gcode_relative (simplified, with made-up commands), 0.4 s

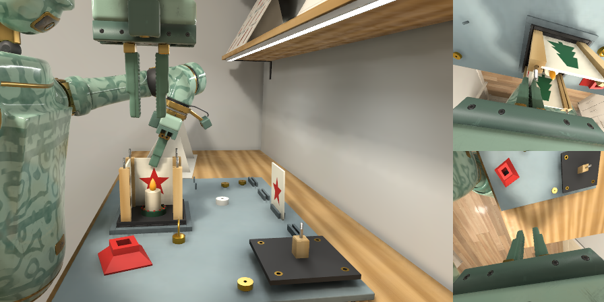R 360 -300 294, 0 0 -100, 100 0 0, 19. L 346 122 137, -38 0 -93, 0 -100 0, 3. Base. Camera 388 -738 322, 15 97 -18, 99 -15 2

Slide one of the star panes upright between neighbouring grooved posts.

T2 G91 G1 X0.1 Y-0.4 Z-0.1 A0.0 B0.1 C0.0 S18.8
